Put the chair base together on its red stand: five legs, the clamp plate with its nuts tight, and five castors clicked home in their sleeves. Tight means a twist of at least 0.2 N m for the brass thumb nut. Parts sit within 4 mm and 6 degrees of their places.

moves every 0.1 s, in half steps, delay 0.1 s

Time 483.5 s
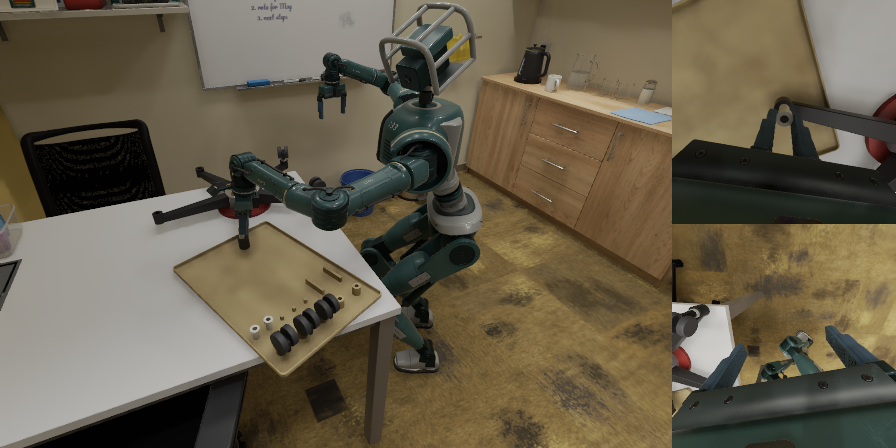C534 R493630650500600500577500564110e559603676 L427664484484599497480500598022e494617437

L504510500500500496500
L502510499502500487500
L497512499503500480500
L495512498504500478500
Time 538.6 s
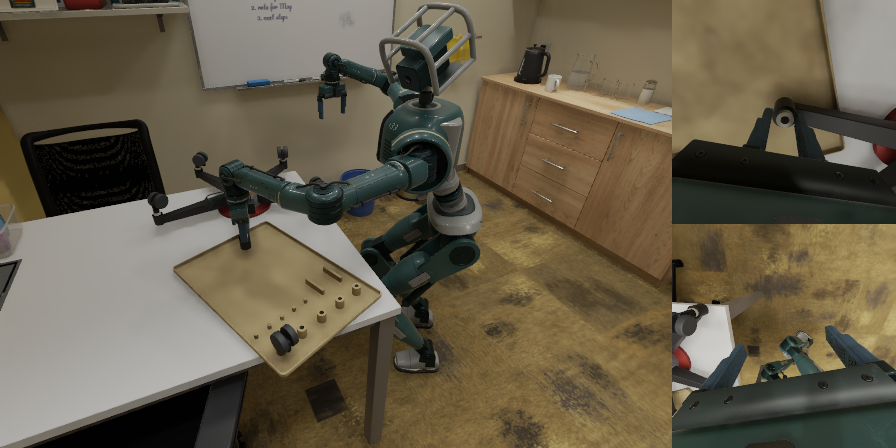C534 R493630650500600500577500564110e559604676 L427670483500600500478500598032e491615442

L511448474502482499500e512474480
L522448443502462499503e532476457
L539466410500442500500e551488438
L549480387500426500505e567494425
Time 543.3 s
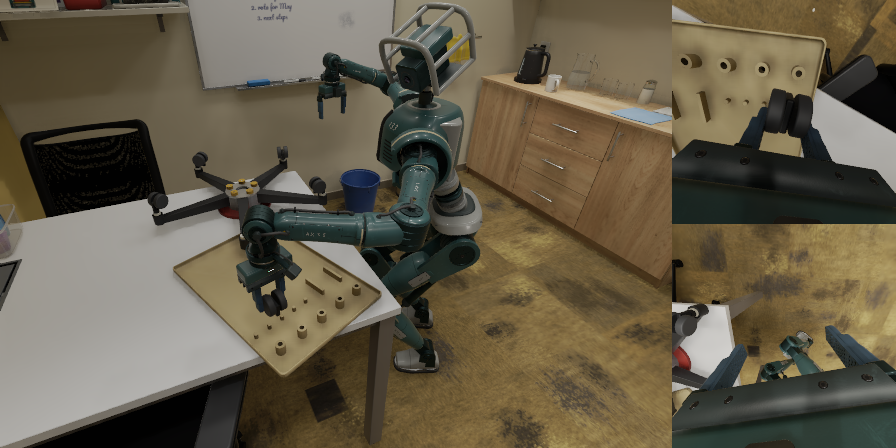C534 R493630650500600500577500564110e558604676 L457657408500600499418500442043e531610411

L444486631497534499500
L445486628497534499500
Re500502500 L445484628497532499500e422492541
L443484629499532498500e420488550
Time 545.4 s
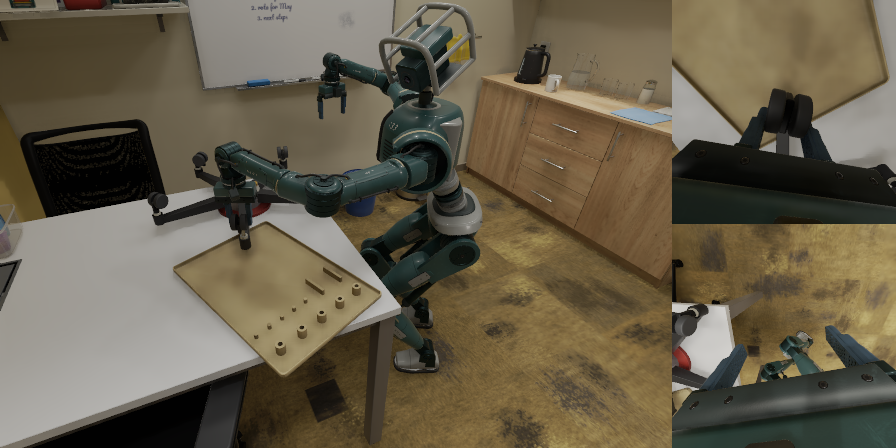C534 R493630650500600500577500564110e559603676 L427658483500600498400500500043e490611443

L500514500
hold
L500504500
hold
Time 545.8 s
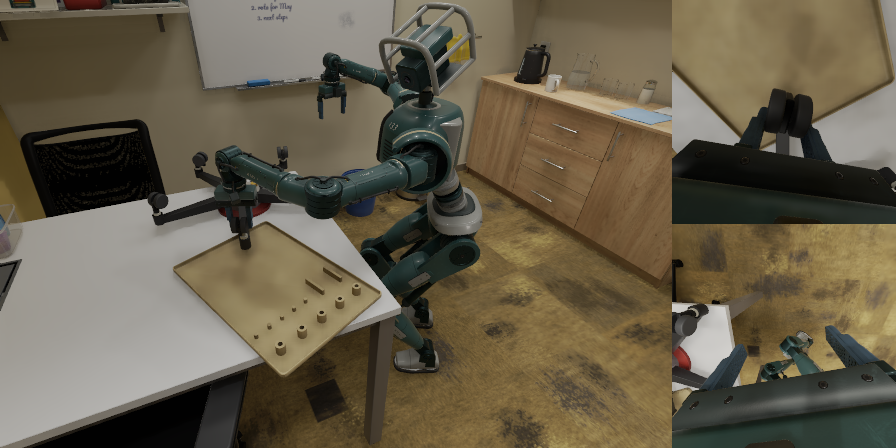C534 R493630650500600500577500564110e559603676 L427660483500600498400500500043e490612442

hold
hold
L502512499
L500522500
L500524500e503500496
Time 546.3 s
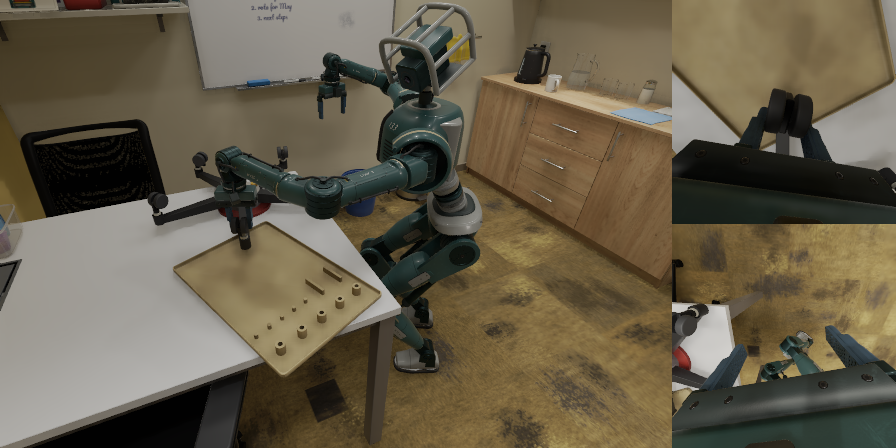C534 R493630650500600500577500564110e559603676 L427662483500600498400500500043e490613442

L500518500e500500500
L500516500
L500522500
L500526500
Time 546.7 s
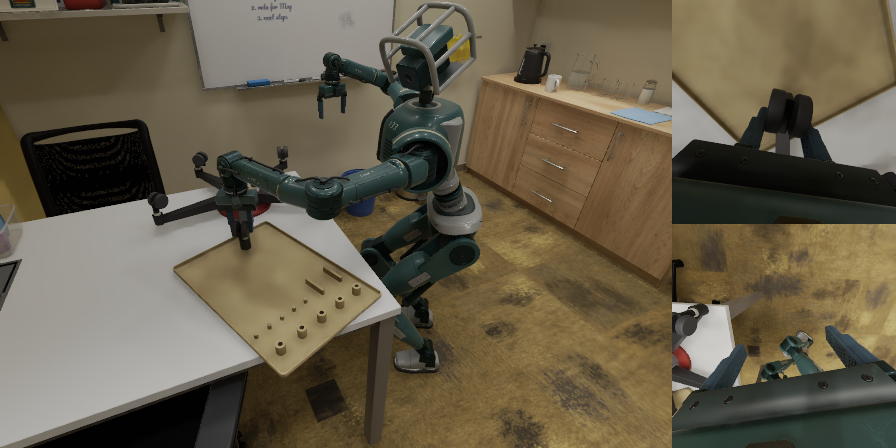C534 R493630650500600500577500564110e559603676 L427664482500600498400500500043e490613442

L500528500
L500526500
hold
hold
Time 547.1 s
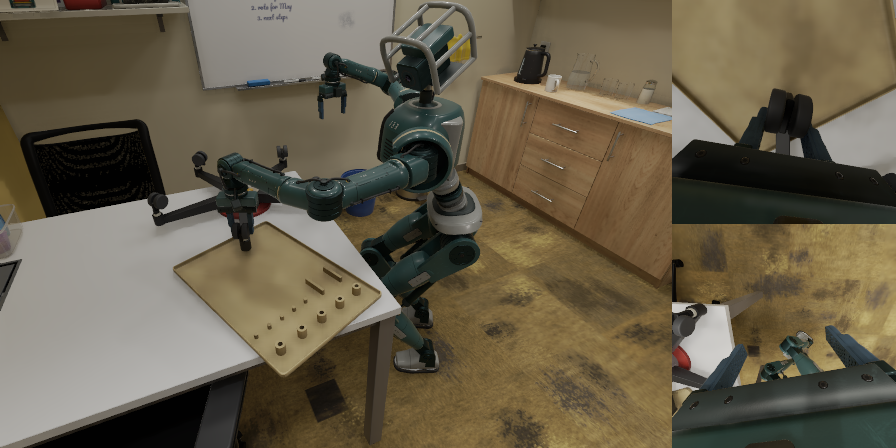C534 R493630650500600500577500564110e559603676 L427665482499600498400499500043e490613442

L499512503
L499504503
L499494503
L499488503
L500492500
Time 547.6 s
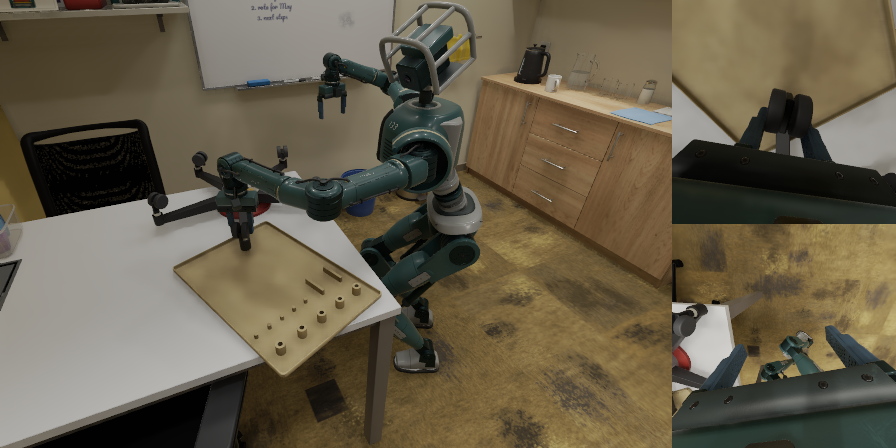C534 R493630650500600500577500564110e559603676 L427664483500600497400500500043e490613443

hold
hold
hold
L500500500504500500513
hold
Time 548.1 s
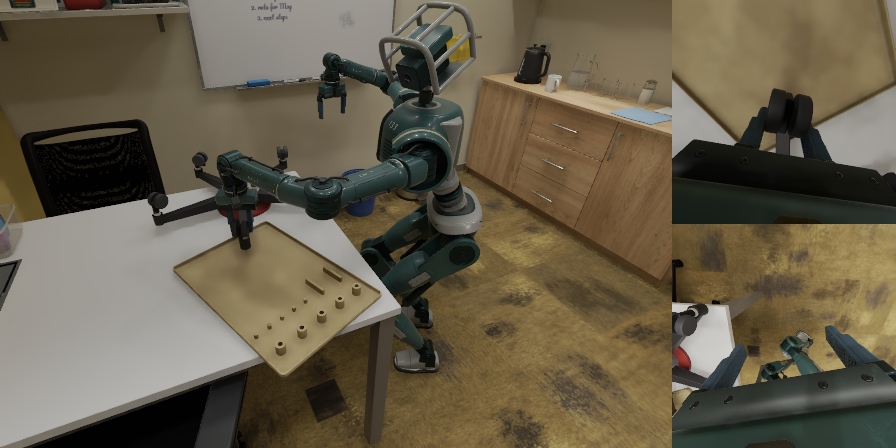C534 R493630650500600500577500564110e559603676 L427664483500600497400500500043e490613443

L500492500
L500480500
L501456502
L502436499500502500500
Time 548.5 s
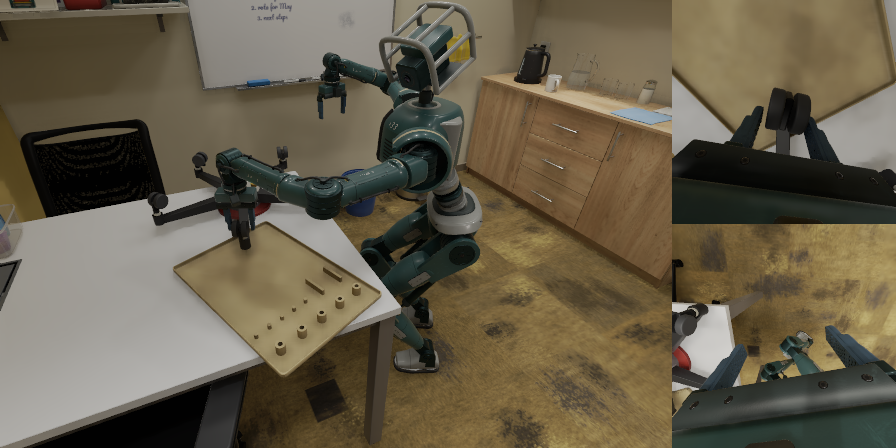C534 R493630650500600500577500564110e559603676 L427659482500600498400500500056e490611442

L503428489500510500500
L507432474502522499500
L515452443502544499500e525476467
L521468415500566500493
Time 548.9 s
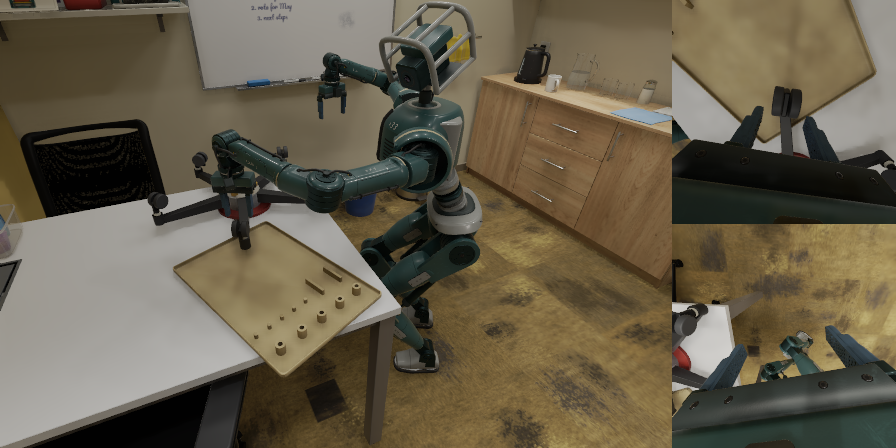C534 R493630650500600500577500564110e559603676 L428646477500600499401500517056e492606439

L525482392500584500500
L527490382500594500490
L529492379502598499500
L529494379502598499500
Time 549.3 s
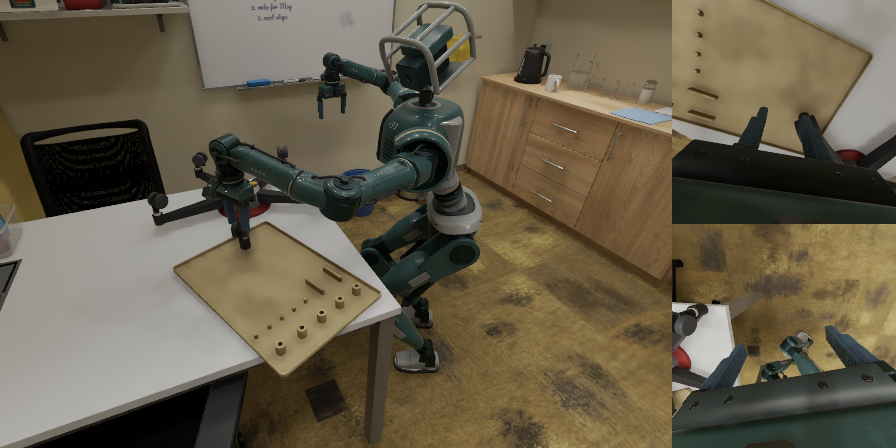C534 R493630650500600500577500564110e559603676 L434643453499600500431500573045e503606428

L528504384500594500500
L524514395500586500500
L519518423500564500500
L513518451498540501497
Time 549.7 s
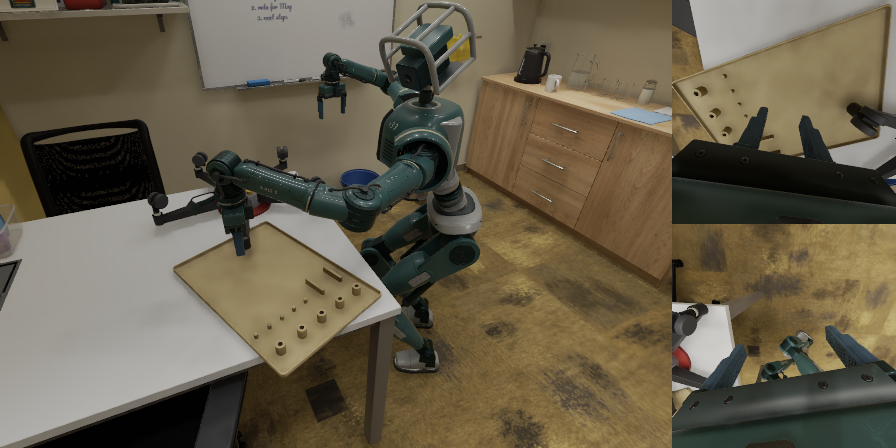C534 R493630650500600500577500564110e559603676 L439645430500600501487499599045e511607421

L506510477498520501497
L501504493
hold
hold
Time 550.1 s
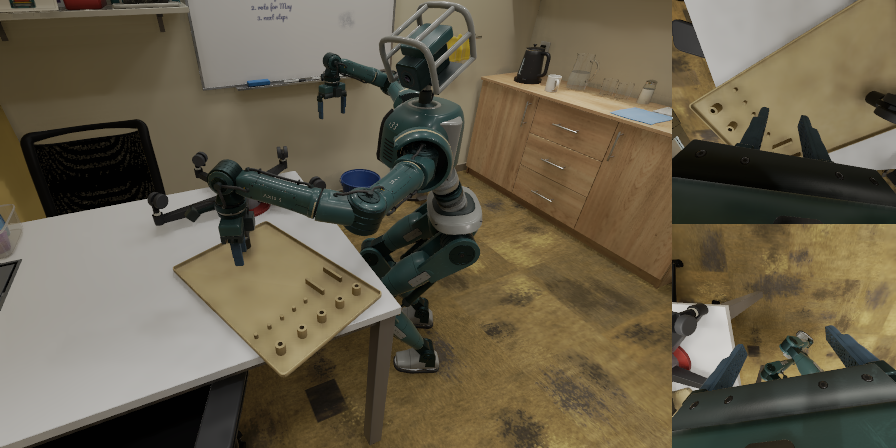C534 R493630650500600500577500564110e559603676 L439646429500600500492500600042e513608420

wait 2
B501499497
B503495487
B505490472
B507484457
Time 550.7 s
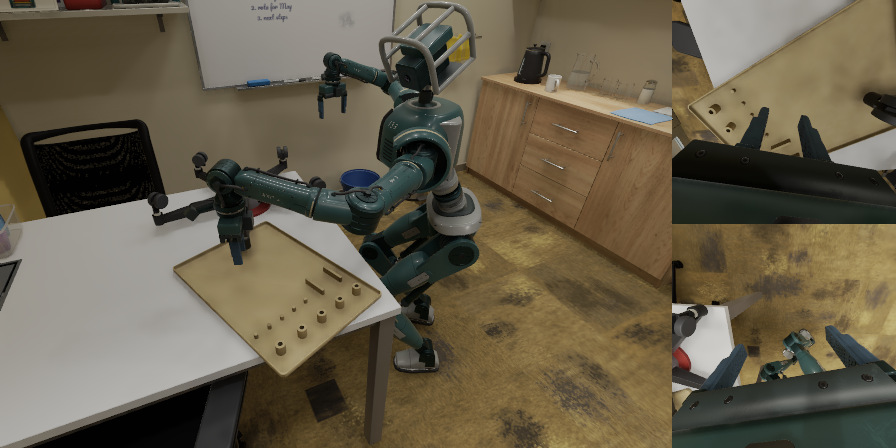C534 R495630653500600500578500563110e563603678 L436646433500600500494499600042e507608424

B509479445
B511475435
B512473428
B513471424
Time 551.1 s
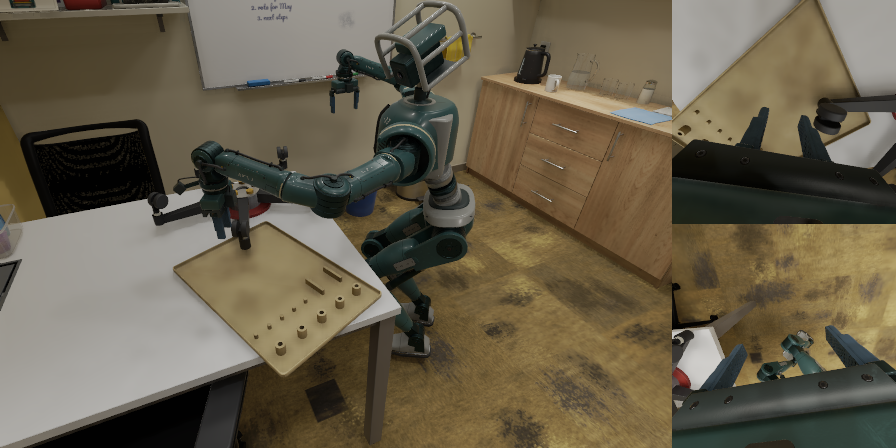C534 R512630674500600500587500549110e585603688 L417646467500600500511500599042e485608449

B512471424
B512472427
B511475433
B510479442
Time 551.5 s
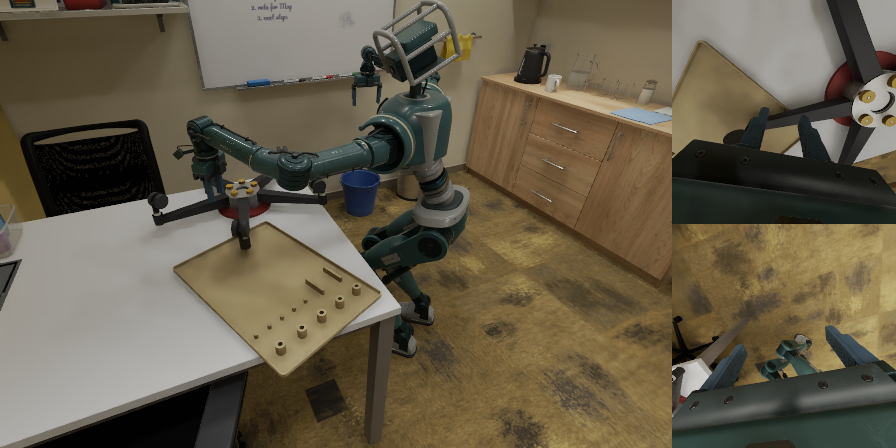C534 R539630697500600500596500529110e613603695 L402646515500600500532500595042e464608482

B508483453
L501500497 B506488467
B503493482
B503499490
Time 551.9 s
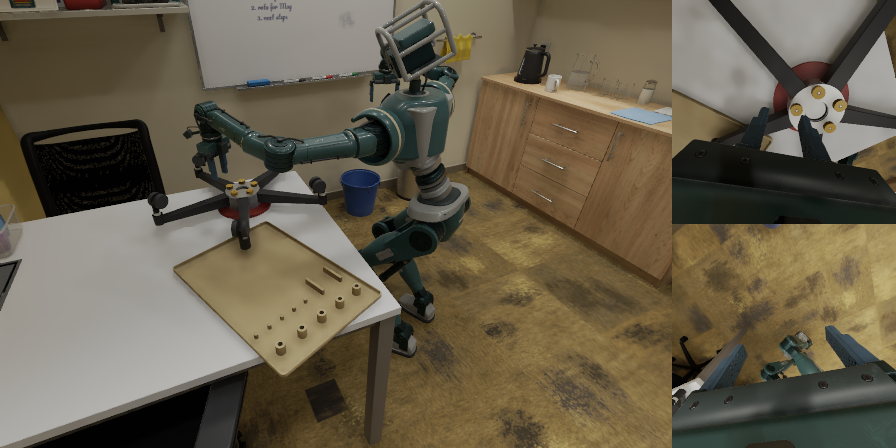C534 R557630707500600500599500517110e627603695 L398646544500600500544500590042e456608499

B508507482
B516514465
B524520448
B529522438
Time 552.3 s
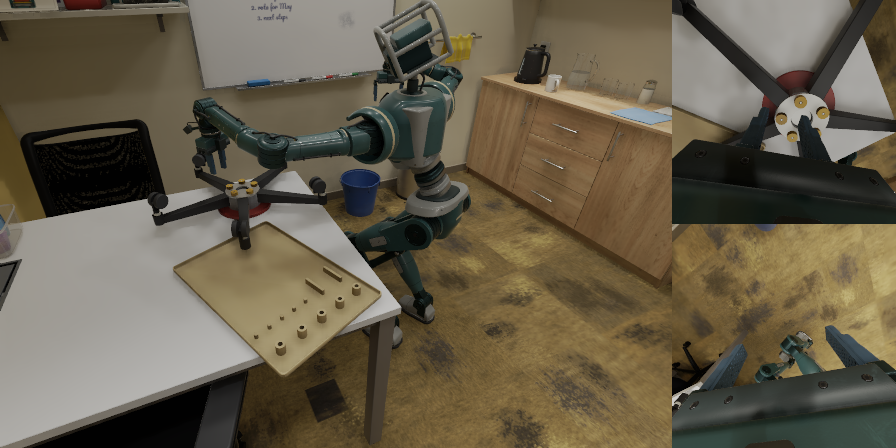C534 R561630707500600500600500509110e630603690 L391646555500600500550500587042e443608509

B530522437
B526520443
B520516457
B511509475
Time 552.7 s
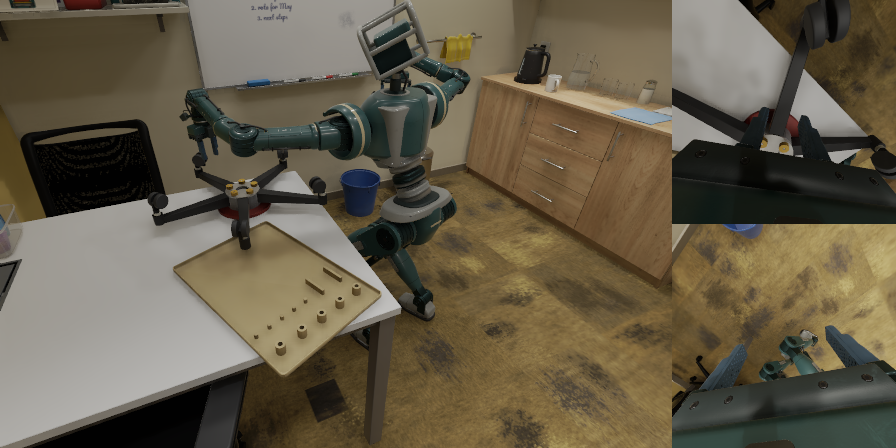C534 R570630708500600500600500492110e635603679 L376646587500600500564500577042e421608531

hold
hold
hold
hold
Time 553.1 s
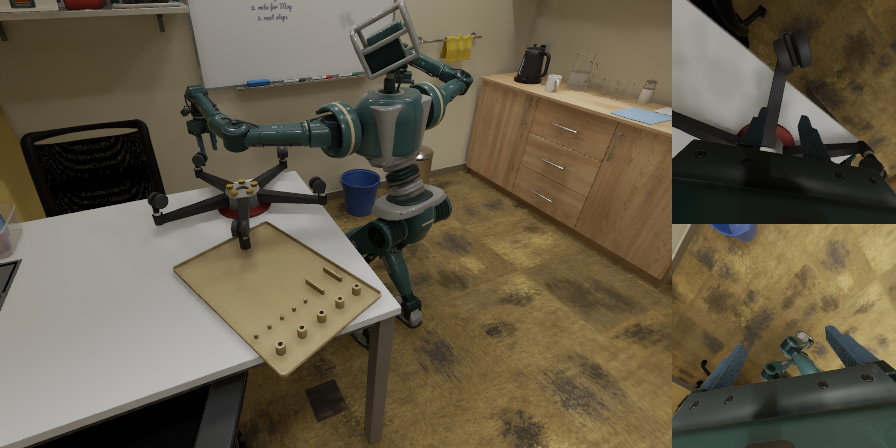C534 R571630707500600500599500489110e635603678 L374646592500600500566500575042e419608533

hold
hold
L499512498
L500526496
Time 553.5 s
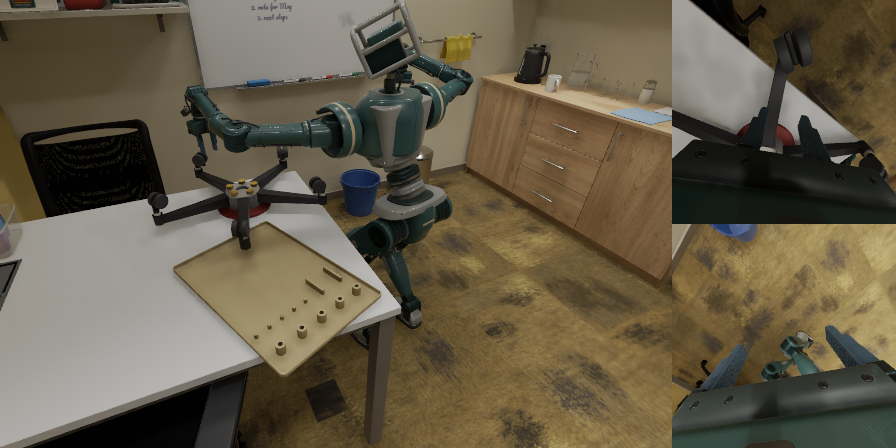C534 R571630707500600500599500490110e635603678 L374647592500600500566500575042e419608533

L498548492
L497566490500498500500
L498578488
L499576489
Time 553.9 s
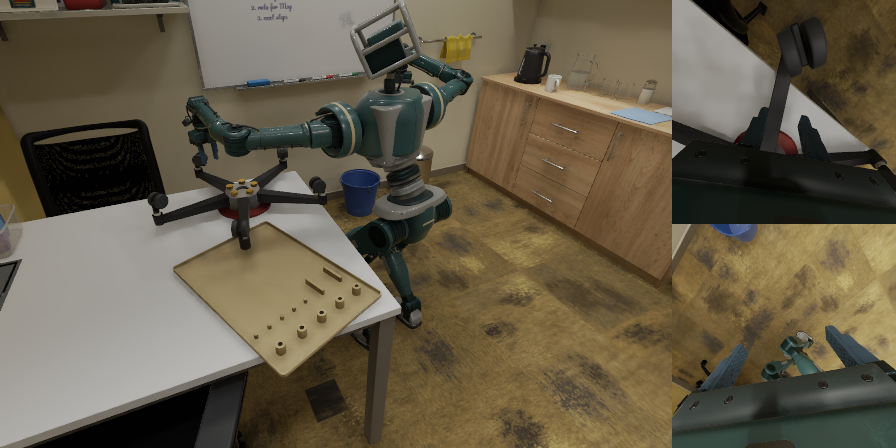C534 R571630707500600500599500490110e635603678 L374659590500600500566500575042e420612530

L498558492
L499536494
L498516496
hold
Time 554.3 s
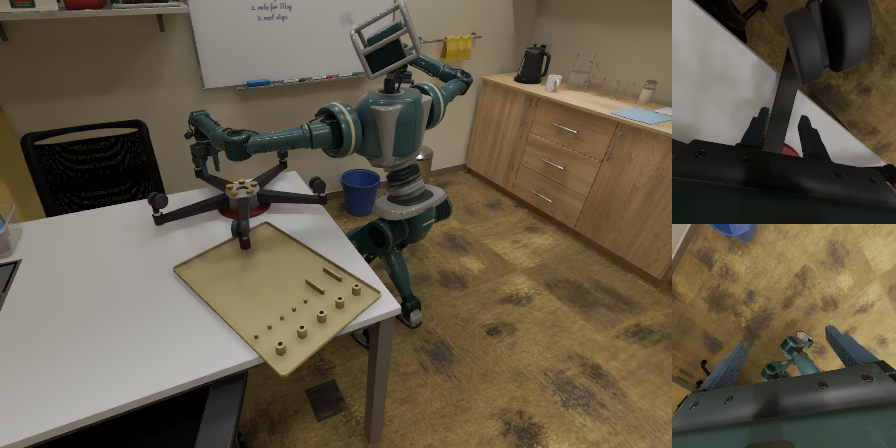C534 R571630707500600500599500490110e635603678 L374668589500600500566500575042e420614529

hold
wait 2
L500518500
L500534500498502501500
L500542500
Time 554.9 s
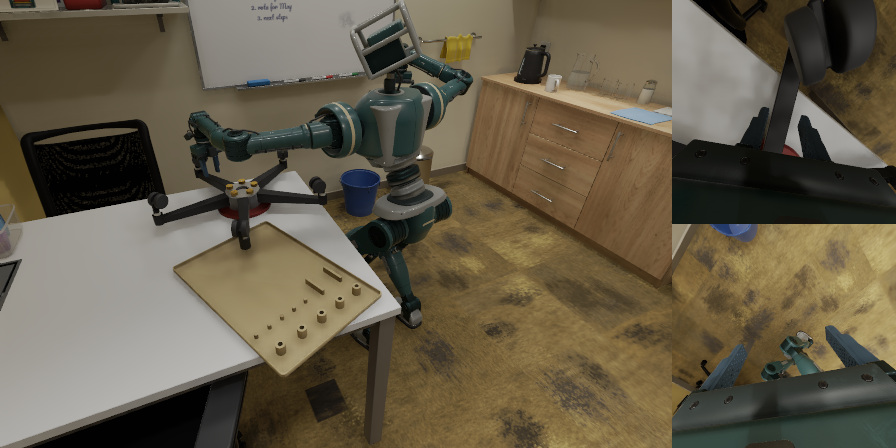C534 R571630707500600500599500489110e635603678 L374671589500600500566500575042e420615529

L500536500
L500524500
hold
hold
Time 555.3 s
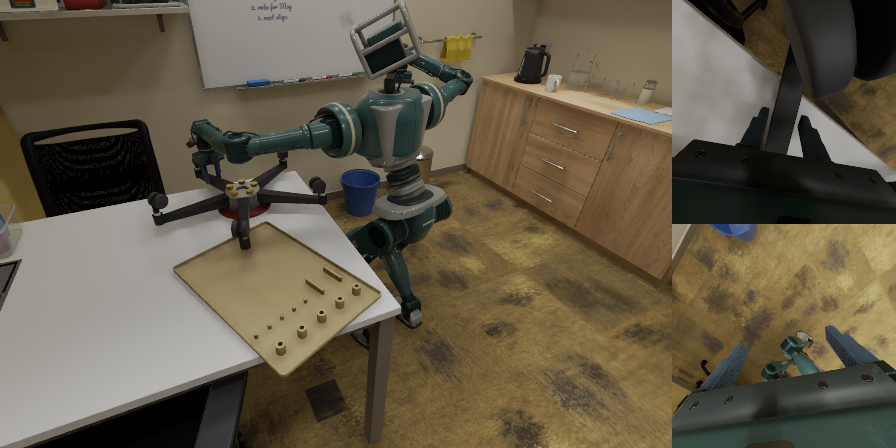C534 R571630707500600500599500490110e635603678 L374677589500600500566500575042e420616530

L500498500500500500483
hold
hold
hold
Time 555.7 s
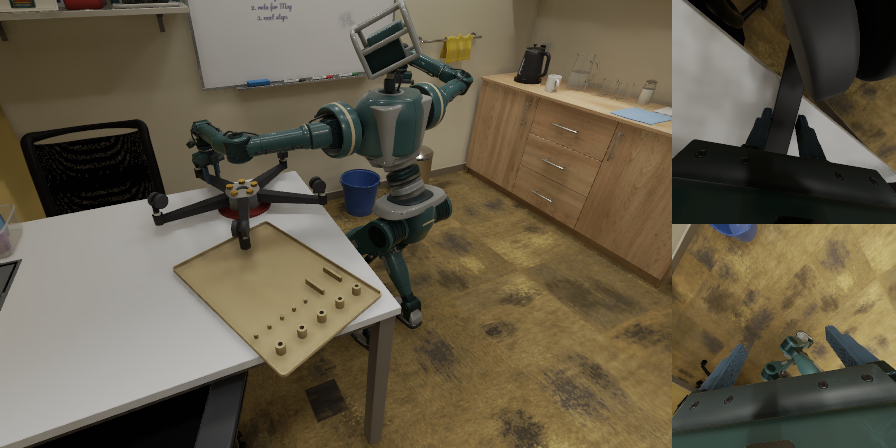C534 R571630707500600500599500490110e635603678 L374677589500600499566500575030e420616529

hold
L501500502502500499494
hold
hold
L501500502502500499513
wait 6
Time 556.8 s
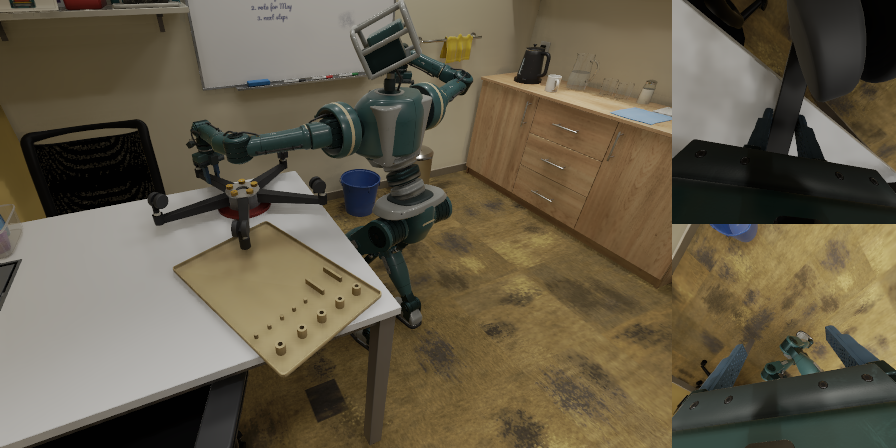C534 R571630707500600500599500489110e635603678 L374677589500600500567500575040e420616530

hold
L499498498
L499486498
L501470497
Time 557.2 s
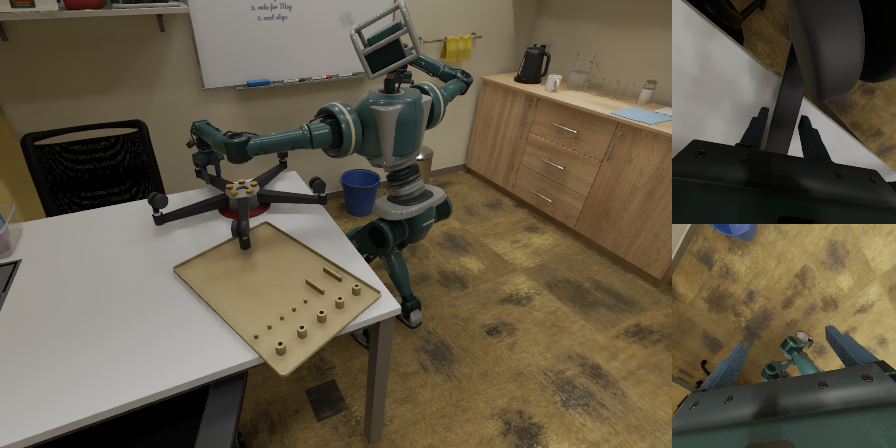C534 R571630707500600500599500489110e635603678 L374676589500600500566500575042e420616529

L501450488500494500500
L499440471500482500500
L496450437500458500500
L493470400500436500500
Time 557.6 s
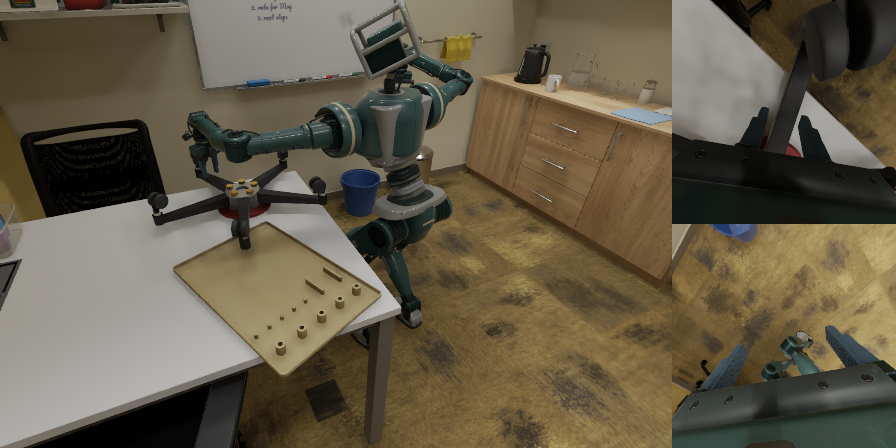C534 R571630707500600500599500489110e635603678 L373665583500600500555500584042e422613524

L491488374499422498500
L488496364499414498500
L488500360499410498500
L491504361500412500500
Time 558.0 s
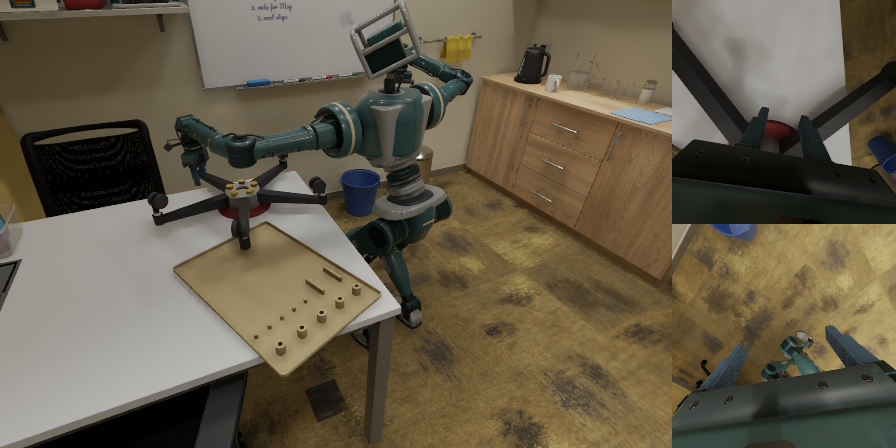C534 R571630707500600500599500490110e635603678 L371663555500600500497500600042e429611507

L491510374500420500500
L493518395501432497500
L494524431499454498500
L497524463500478500500e510504488
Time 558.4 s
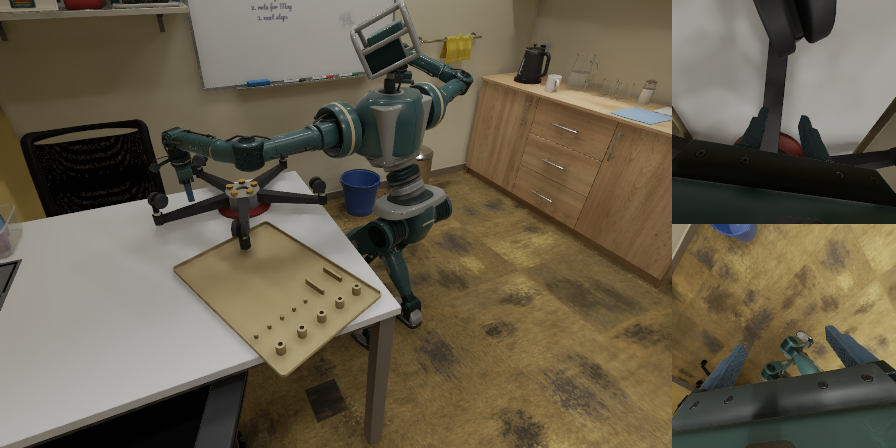C534 R571630707500600500599500490110e635603678 L369666533500600500451500587042e436608498

L498514488
L498504496500498500500
hold
L501502502
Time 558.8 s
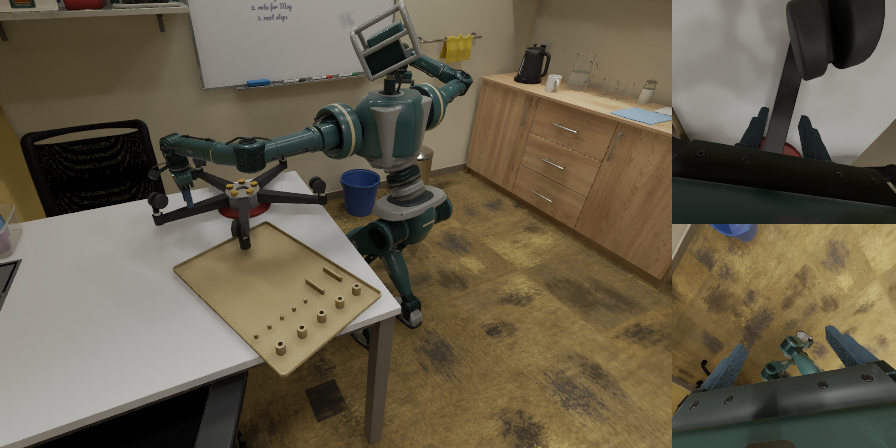C534 R571630707500600500599500489110e635604678 L369668531500600500448500585042e436609498

hold
hold
hold
L500516500500502500500
L500532500500504500500
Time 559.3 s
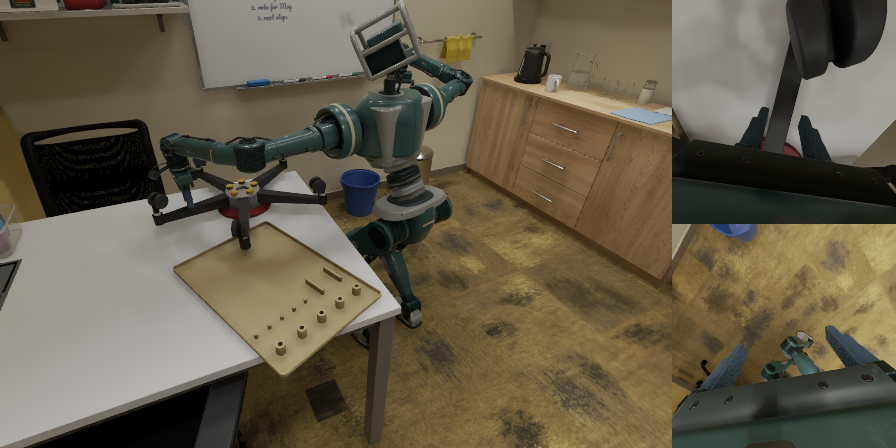C534 R571630707500600500599500490110e635604678 L369669532500600500448500586042e436609498

L500542500
L498538501
L500522500
L500508500
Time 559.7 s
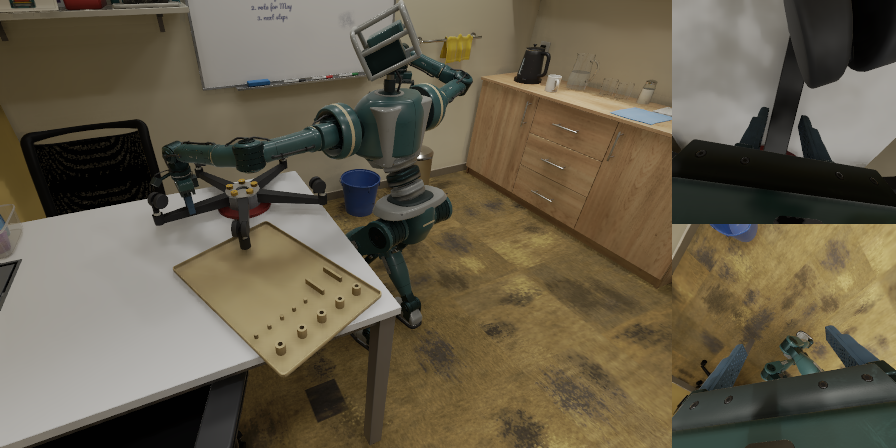C534 R571630707500600500599500490110e635604678 L369677532501600500450500586042e436609499

hold
hold
L500500500500500500482
hold
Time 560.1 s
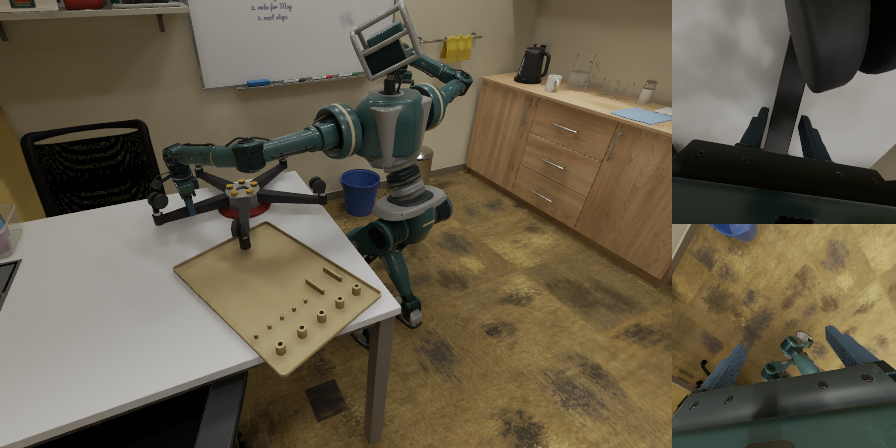C534 R571630707500600500599500489110e635604678 L369677532500600500450500586039e436609499

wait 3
L499500503501500502494
hold
hold
L499500503501500502513
hold
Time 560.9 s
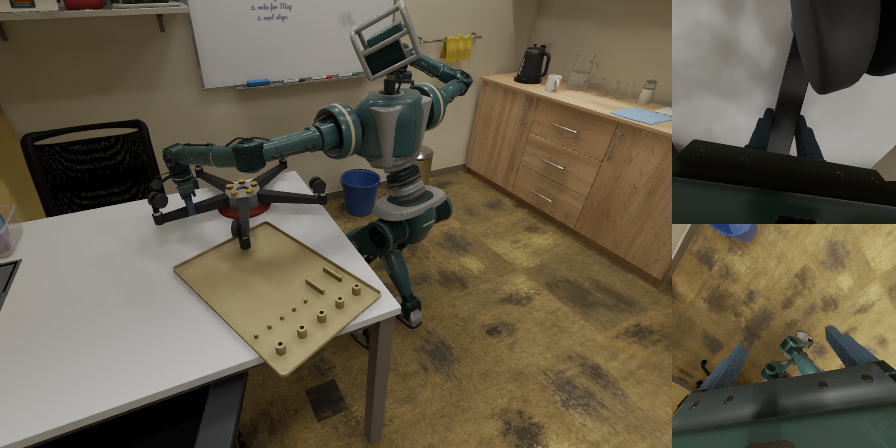C534 R571630707500600500599500490110e635604678 L369677531501600500450500586030e436609498

hold
L499498498
hold
L500488500
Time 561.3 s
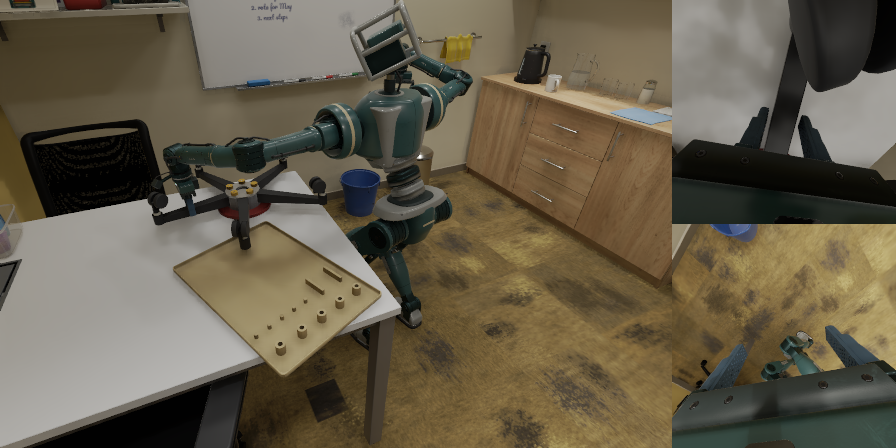C534 R571630707500600500599500489110e635604678 L369677532500600500450500586043e436609498

L501474502
L505452506
L514438518499502498500
L532442544499506498500
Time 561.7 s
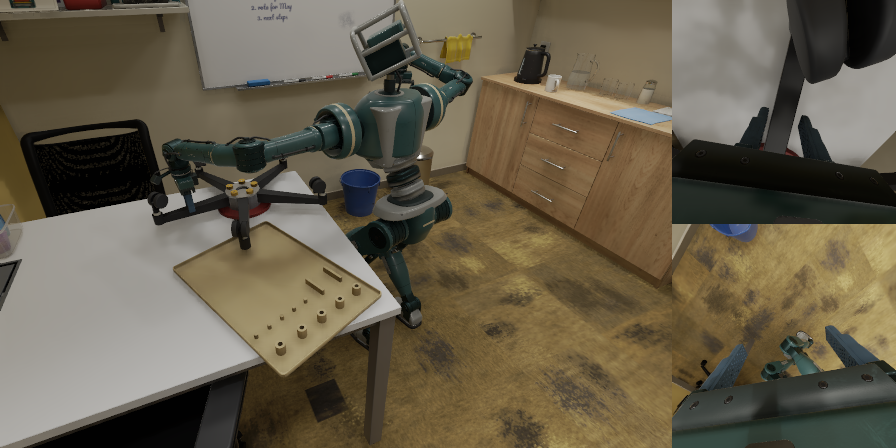C534 R571630707500600500599500489110e635604678 L370670532500600500450499586043e437609497

L549454573500510500496
L564466593500512500500
L574470604499514498497
L578474611499514498500
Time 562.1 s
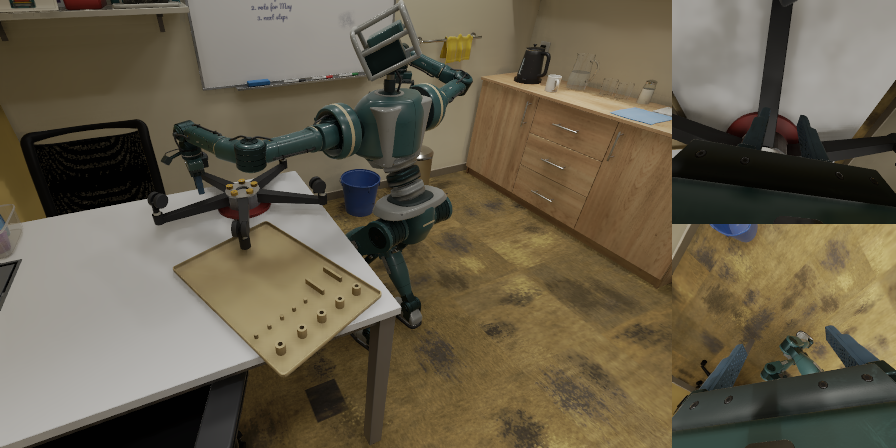C534 R571630707500600500599500489110e635604678 L381660548500600500456500590036e436608498

L579476612500514500497
L579476612502514499500
L579476612501516497497e463506551
Re503494496 L578476611499516498500e459500564
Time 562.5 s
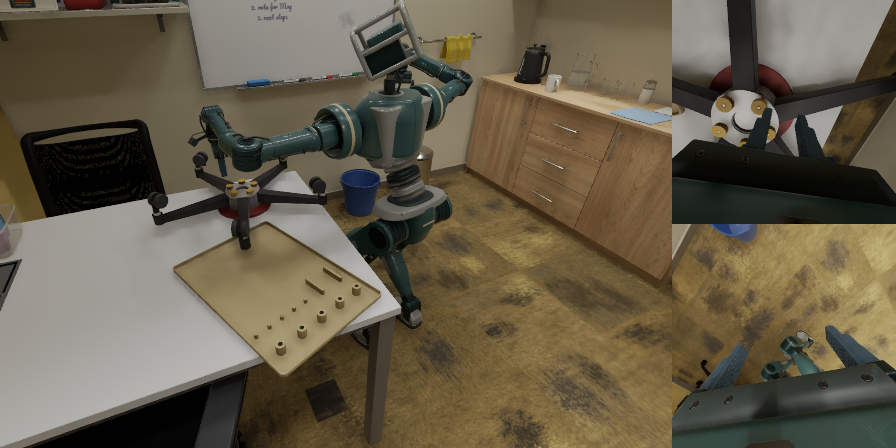C534 R571630707500600500599500489110e635603678 L397655571499600500465500594030e430610506

Re501496497 L578476611499514498496e457498574
L578474611500514500500
L578474611500514500500
L578476611502514499500
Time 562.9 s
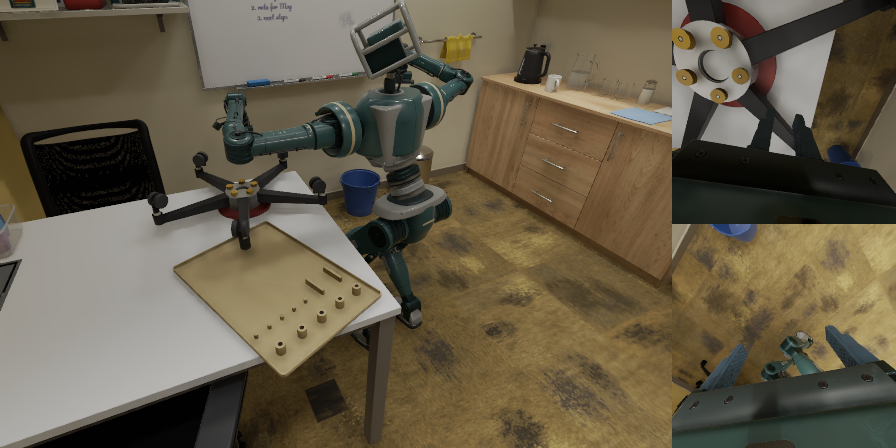C534 R571630707500600500599500490110e635603678 L413650594499600500476500597026e422610523

L578478611502514499500
L577482609500516500500e483492619
L578488611500516500497e492488624
L576494612500514500500e502490625
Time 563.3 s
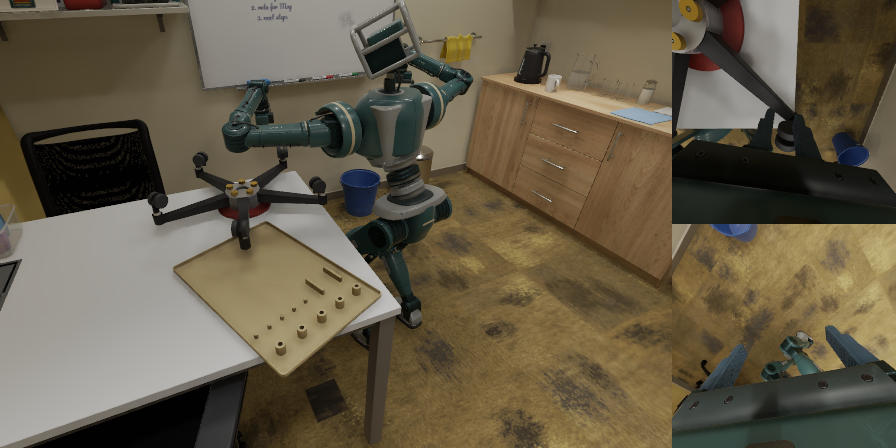C534 R571630707500600500599500490110e635602678 L430645617499600500486500599026e418609548

L575504610500514500500e512498622
L572534604500514500500e519508610
L567566594502512499500
L548584572502508499500
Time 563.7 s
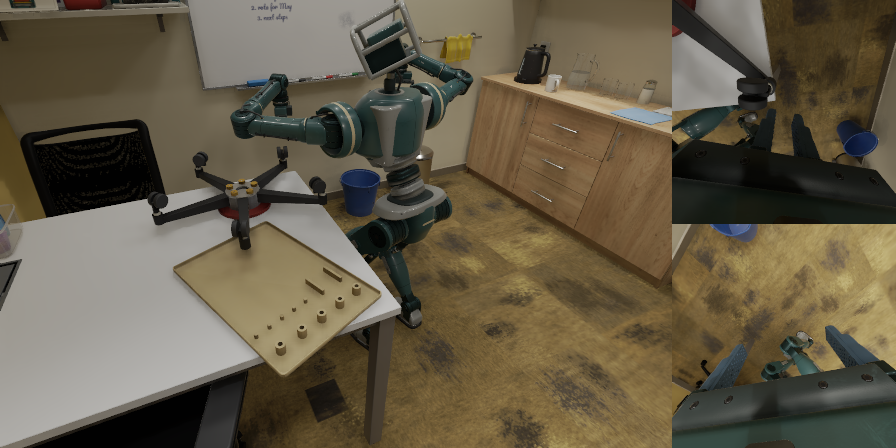C534 R571630707500600500599500489110e635603678 L446649639500600499496501600023e421610572

L530584545502506499500
L512564519
L503542505
L497528499501500502500
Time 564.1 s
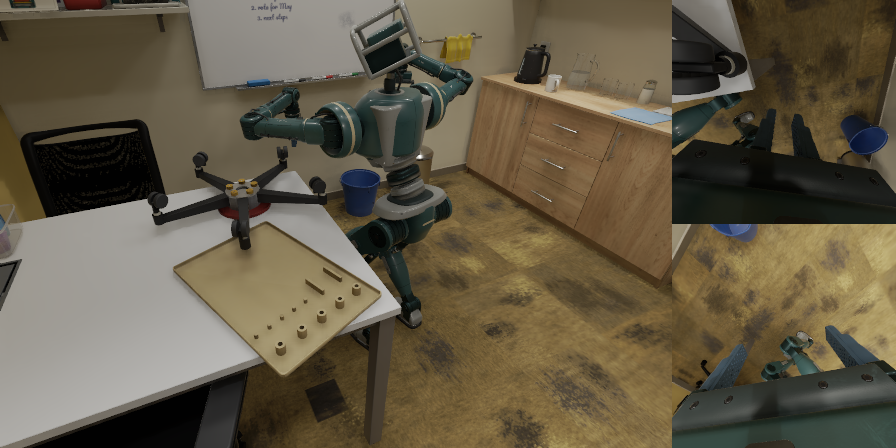C534 R571630707500600500599500490110e635603678 L452664647500600500500500600023e424616578

L497522499
L499514498
hold
hold
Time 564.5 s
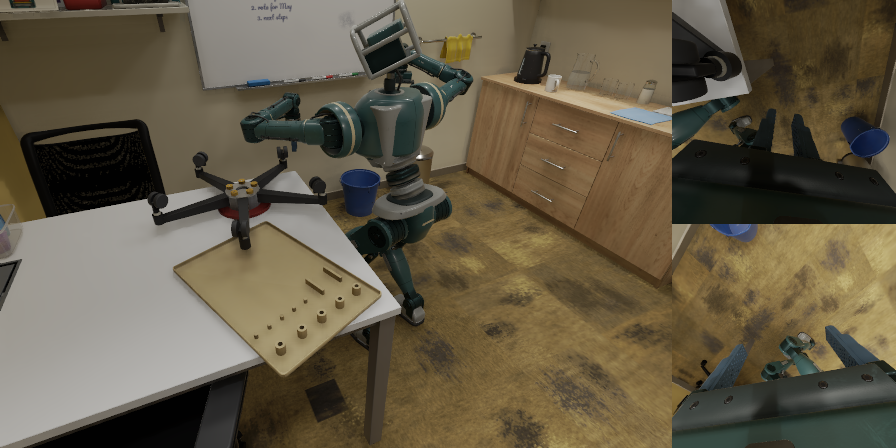C534 R571630707500600500599500490110e635603678 L452668647500600500500500600023e424618577

hold
B496498501
B485495501
L500498500 B470490502
B457486503
